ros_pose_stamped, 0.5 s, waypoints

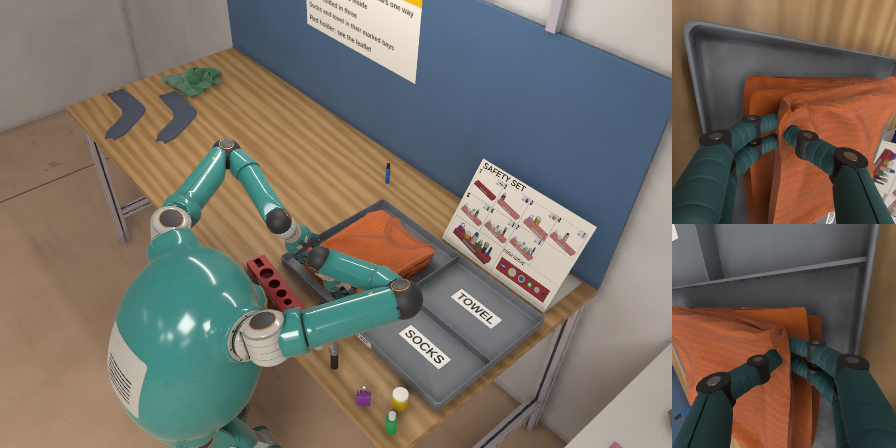R 448 -83 76, 48 1 -88, -88 0 -48, 4, tips 0 -10 143, 12 11 145, -12 11 145. L 451 106 81, 50 1 -87, 87 1 50, 1, tips 0 8 143, 12 -11 145, -12 -10 146. Base. Camera -358 -1032 1488, 46 58 -68, 78 -63 -1
right_pose: {position: {x: 0.4476, y: -0.0829, z: 0.0758}, orientation: {x: -0.685, y: 0.685, z: -0.171, w: 0.180}}
right_gripper: {position: 0.0036}
right_thumb: {thumb_x: 0.0000, thumb_y: -0.0097, thumb_z: 0.1427}
right_index: {index_x: 0.0115, index_y: 0.0107, index_z: 0.1450}
right_middle: {middle_x: -0.0115, middle_y: 0.0113, middle_z: 0.1455}
left_pose: {position: {x: 0.4512, y: 0.1065, z: 0.0806}, orientation: {x: 0.680, y: 0.686, z: 0.186, w: 0.179}}
left_gripper: {position: 0.0012}
left_thumb: {thumb_x: 0.0000, thumb_y: 0.0076, thumb_z: 0.1430}
left_index: {index_x: 0.0115, index_y: -0.0111, index_z: 0.1454}
left_middle: {middle_x: -0.0115, middle_y: -0.0104, middle_z: 0.1458}
base: {forward: 0.0000, left: 0.0000, turn_left: 0.000}

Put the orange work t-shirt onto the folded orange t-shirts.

right_pose: {position: {x: 0.4465, y: -0.0831, z: 0.0685}, orientation: {x: -0.685, y: 0.685, z: -0.171, w: 0.180}}
right_gripper: {position: 0.0054}
right_thumb: {thumb_x: 0.0000, thumb_y: -0.0138, thumb_z: 0.1448}
right_index: {index_x: 0.0115, index_y: 0.0142, index_z: 0.1460}
right_middle: {middle_x: -0.0115, middle_y: 0.0139, middle_z: 0.1455}
left_pose: {position: {x: 0.4499, y: 0.1064, z: 0.0731}, orientation: {x: 0.680, y: 0.687, z: 0.186, w: 0.179}}
left_gripper: {position: 0.0162}
left_thumb: {thumb_x: 0.0000, thumb_y: 0.0187, thumb_z: 0.1452}
left_index: {index_x: 0.0115, index_y: -0.0169, index_z: 0.1467}
left_middle: {middle_x: -0.0115, middle_y: -0.0171, middle_z: 0.1468}
base: {forward: -0.0001, left: 0.0001, turn_left: 0.000}
